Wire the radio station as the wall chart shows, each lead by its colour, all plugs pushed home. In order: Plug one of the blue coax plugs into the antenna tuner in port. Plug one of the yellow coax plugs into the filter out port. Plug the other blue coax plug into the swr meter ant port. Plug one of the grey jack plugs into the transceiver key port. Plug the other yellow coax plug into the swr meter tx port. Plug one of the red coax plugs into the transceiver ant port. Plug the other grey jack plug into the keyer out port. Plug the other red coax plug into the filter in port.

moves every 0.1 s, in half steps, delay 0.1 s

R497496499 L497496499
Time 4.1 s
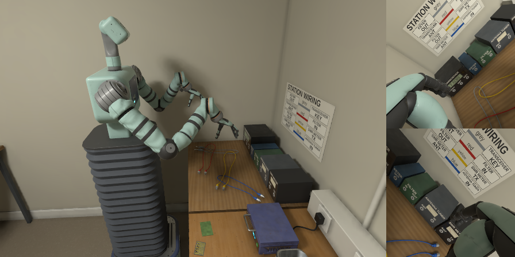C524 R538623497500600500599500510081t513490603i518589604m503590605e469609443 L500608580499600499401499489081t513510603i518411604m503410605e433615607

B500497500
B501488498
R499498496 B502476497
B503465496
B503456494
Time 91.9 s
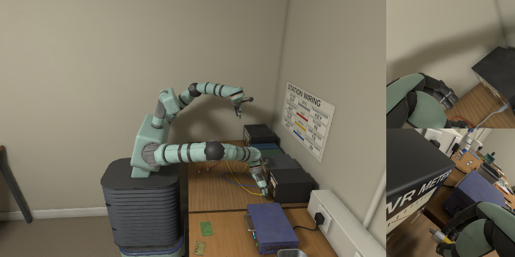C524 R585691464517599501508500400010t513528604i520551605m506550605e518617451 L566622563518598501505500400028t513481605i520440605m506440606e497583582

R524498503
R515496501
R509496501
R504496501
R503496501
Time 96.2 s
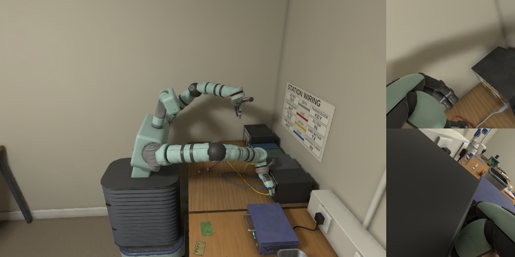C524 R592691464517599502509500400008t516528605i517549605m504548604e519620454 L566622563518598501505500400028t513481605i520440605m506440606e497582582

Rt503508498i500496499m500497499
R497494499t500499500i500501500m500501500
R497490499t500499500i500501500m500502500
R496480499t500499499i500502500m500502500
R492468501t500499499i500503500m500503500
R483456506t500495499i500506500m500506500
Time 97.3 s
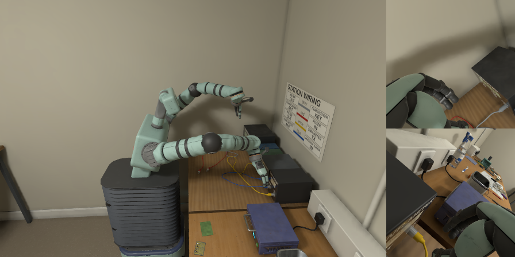C524 R577670470518598501506500400028t513519604i519559606m505559605e512604450 L566622563518598501505500400028t513481605i520440605m506440606e497583582

R444452529
R461466521501504502500
R478482511
hold
hold
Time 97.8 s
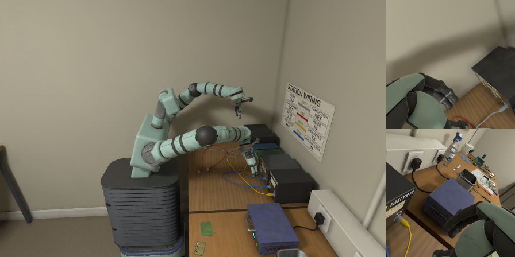C524 R570665474518598501504500400028t513518604i520559606m506559605e509597450 L566622563518598501505500400028t513481605i520440605m506440606e497583582

hold
hold
B498493500
B496482500
B493470500
B490459500
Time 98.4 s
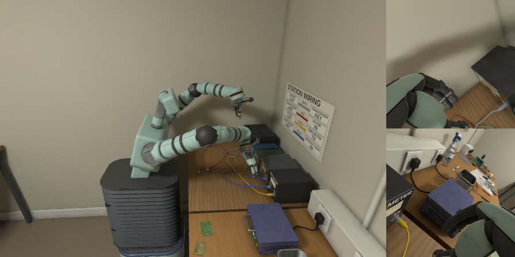C524 R570664470517598500504499400028t513518604i520559606m506559605e507597442 L565622560518598500505499400028t513481605i520440605m506440606e496582575

B488450500
B487443499
B486440499
B486440500
B486442500
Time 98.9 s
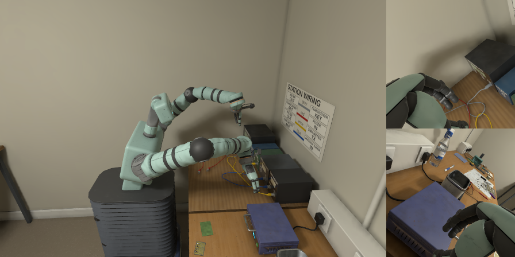C524 R564665439517598501504500400028t513518604i520559606m506559605e502597412 L560622528518598501505500400028t513481605i520440605m506440606e490583544

B487447499
B489454499
B492464499
B495476500
B498488500
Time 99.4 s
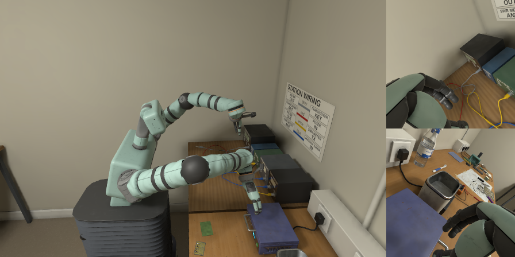C524 R559665412517598501504501400028t513518604i520559606m506559605e497597389 L555622502518598501504501400028t513481605i520440605m506440606e486583521

hold
hold
hold
hold
hold
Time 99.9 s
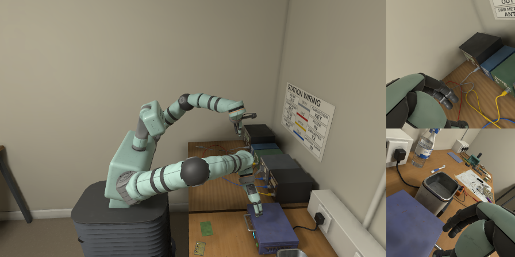C524 R559664412517598501504500400028t513518604i520559606m506559605e497597388 L555622502518598501505500400028t513481605i520440605m506440606e486583520

hold
hold
hold
hold
L490510509500510500500
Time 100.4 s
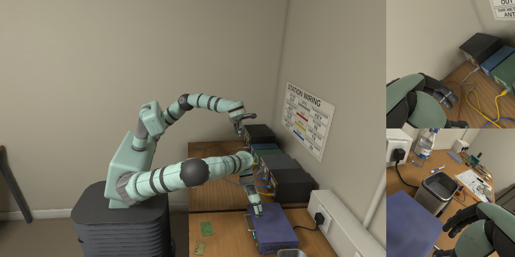C524 R559665411517598501504500400028t513518604i520559606m506559605e497597388 L555622501518598501504500400028t513481605i520440605m506440606e486583520

L482524516500522500500
L473538528500536500500
L468548536500548500500
L464554539498554501500
L462558538499556503500
